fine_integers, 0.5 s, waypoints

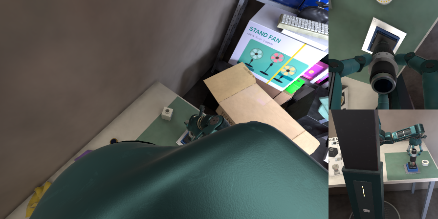R 187 -318 161, 0 0 -100, -99 -12 0, 44, tips 0 -31 152, 26 15 152, -26 15 152. Base. Camera 81 -39 915, 37 -28 -89, -61 -79 0
18708,-31788,16079,23454,-20875,3,4359,0,-3052,15201,2617,1511,15202,-2559,1478,15212,0,0,0

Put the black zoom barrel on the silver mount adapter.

18708,-31806,15988,22612,-21779,14,2866,0,-1487,14617,646,377,14309,-590,395,14323,2,1,0
